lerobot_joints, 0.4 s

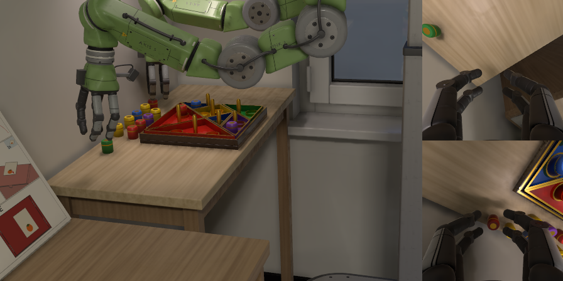R joints -2 28 32 41 140 121 20, 642 -174 791, 4 3 -100, -51 86 1, 38, tips 18 -27 147, 18 27 147, -18 27 146, -18 -27 147. L joints 11 2 54 61 119 141 73, 557 319 853, 11 13 -98, -78 62 0, 38, tips 18 27 147, 18 -27 146, -18 -27 146, -18 27 146. Torso joints 639. Base. Camera -202 1566 1340, 35 -87 -34, -94 -35 -6
{"right_j1.pos": -1.6, "right_j2.pos": 27.5, "right_j3.pos": 32.4, "right_j4.pos": 40.8, "right_j5.pos": 140.2, "right_j6.pos": 121.1, "right_j7.pos": 19.9, "right_grip.pos": 30, "right_thumb_x.pos": 18.1, "right_thumb_y.pos": -26.7, "right_thumb_z.pos": 146.7, "right_index_x.pos": 18.4, "right_index_y.pos": 27.1, "right_index_z.pos": 146.7, "right_middle_x.pos": -18.4, "right_middle_y.pos": 26.7, "right_middle_z.pos": 146.4, "right_ring_x.pos": -18.4, "right_ring_y.pos": -26.7, "right_ring_z.pos": 146.7, "left_j1.pos": 11.2, "left_j2.pos": 2.5, "left_j3.pos": 53.7, "left_j4.pos": 61.3, "left_j5.pos": 118.7, "left_j6.pos": 140.8, "left_j7.pos": 73.1, "left_grip.pos": 30, "left_thumb_x.pos": 18.2, "left_thumb_y.pos": 27.0, "left_thumb_z.pos": 146.9, "left_index_x.pos": 18.4, "left_index_y.pos": -27.0, "left_index_z.pos": 146.3, "left_middle_x.pos": -18.4, "left_middle_y.pos": -26.5, "left_middle_z.pos": 146.2, "left_ring_x.pos": -18.4, "left_ring_y.pos": 26.9, "left_ring_z.pos": 146.4, "t1.pos": 639.2, "forward.pos": 0.0, "left.pos": 0.0, "turn_left.pos": 0.0}

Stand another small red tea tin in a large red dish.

{"right_j1.pos": -1.7, "right_j2.pos": 27.4, "right_j3.pos": 32.0, "right_j4.pos": 41.1, "right_j5.pos": 140.6, "right_j6.pos": 120.3, "right_j7.pos": 20.4, "right_grip.pos": 29, "right_thumb_x.pos": 18.1, "right_thumb_y.pos": -25.2, "right_thumb_z.pos": 146.7, "right_index_x.pos": 18.4, "right_index_y.pos": 25.7, "right_index_z.pos": 146.7, "right_middle_x.pos": -18.4, "right_middle_y.pos": 26.5, "right_middle_z.pos": 146.5, "right_ring_x.pos": -18.4, "right_ring_y.pos": -25.3, "right_ring_z.pos": 146.7, "left_j1.pos": 11.1, "left_j2.pos": 2.5, "left_j3.pos": 53.7, "left_j4.pos": 61.2, "left_j5.pos": 118.8, "left_j6.pos": 140.8, "left_j7.pos": 73.1, "left_grip.pos": 30, "left_thumb_x.pos": 18.2, "left_thumb_y.pos": 26.8, "left_thumb_z.pos": 146.9, "left_index_x.pos": 18.4, "left_index_y.pos": -27.9, "left_index_z.pos": 146.7, "left_middle_x.pos": -18.4, "left_middle_y.pos": -26.9, "left_middle_z.pos": 146.2, "left_ring_x.pos": -18.4, "left_ring_y.pos": 27.0, "left_ring_z.pos": 146.7, "t1.pos": 639.1, "forward.pos": 0.0, "left.pos": 0.1, "turn_left.pos": 0.0}
